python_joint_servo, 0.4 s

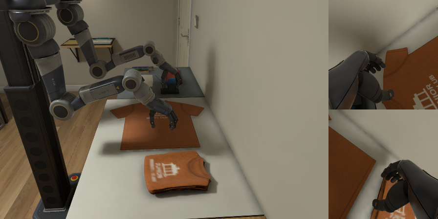R joints 3 12 4 97 4 -73 -7, 511 -230 138, -1 0 -100, 100 0 -1, 58, tips 15 10 124, 21 84 125, 4 84 125, -12 84 122, -27 86 109. L joints -8 25 3 84 -4 -72 4, 581 159 154, 0 0 -100, -100 0 0, 58, tips 15 -11 124, 21 -84 125, 4 -84 125, -12 -84 122, -27 -86 109. Torso joints 686. Base. Camera 462 -1072 661, 6 88 -47, 100 -7 0
right.servo_j([0.047, 0.206, 0.073, 1.702, 0.063, -1.271, -0.122])
right.gripper.move(0.058)
right.move_thumb(0.015, 0.010, 0.124)
right.move_index(0.021, 0.084, 0.125)
right.move_middle(0.004, 0.084, 0.125)
right.move_ring(-0.012, 0.084, 0.122)
right.move_little(-0.027, 0.086, 0.109)
left.servo_j([-0.134, 0.441, 0.058, 1.460, -0.071, -1.257, 0.072])
left.gripper.move(0.058)
left.move_thumb(0.015, -0.011, 0.124)
left.move_index(0.021, -0.084, 0.125)
left.move_middle(0.004, -0.084, 0.125)
left.move_ring(-0.012, -0.084, 0.122)
left.move_little(-0.027, -0.086, 0.109)
torso.move(0.686)
base.move(0.000, 0.000, 0.000)

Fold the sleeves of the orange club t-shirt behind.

right.servo_j([0.006, 0.284, 0.047, 1.492, 0.023, -1.130, -0.058])
right.move_thumb(0.015, 0.011, 0.124)
right.move_index(0.021, 0.083, 0.125)
right.move_little(-0.027, 0.087, 0.110)
left.servo_j([-0.072, 0.413, 0.082, 1.339, -0.028, -1.105, -0.010])
left.move_index(0.021, -0.083, 0.125)
left.move_little(-0.027, -0.087, 0.110)
